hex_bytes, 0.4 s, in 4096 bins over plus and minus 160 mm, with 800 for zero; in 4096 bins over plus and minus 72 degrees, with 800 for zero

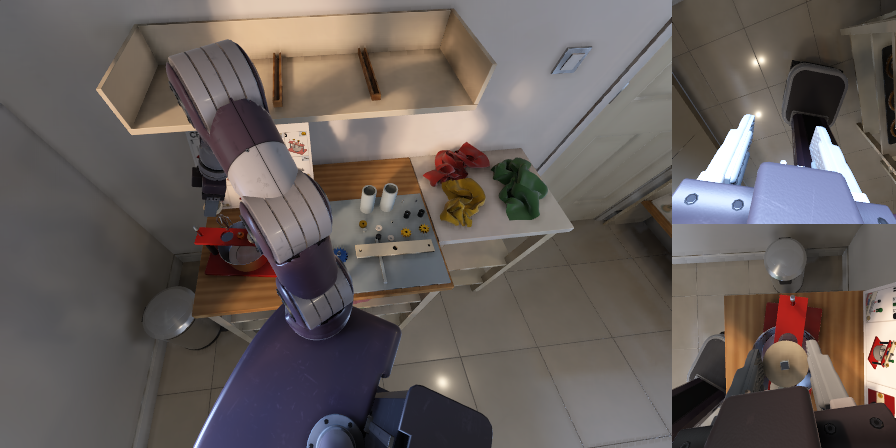R -332 591 430, -41 91 -11, -26 0 97, 46. L -392 602 -171, 0 100 0, 40 0 92, 60. Base. Head -67 58. Camera 894, 0 85 53, 100 0 0

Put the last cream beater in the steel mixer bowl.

7C47F698981E8347D89E28058028018008008005C9800800800800800
